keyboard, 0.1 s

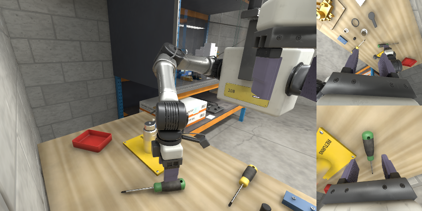R 34 338 355, 0 100 0, 19 0 -98, 60. L 172 47 190, 0 100 -1, -98 0 21, 52. Base. Camera 426, 1 36 93, 100 -2 0

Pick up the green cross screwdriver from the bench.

R> f3 s1 e1
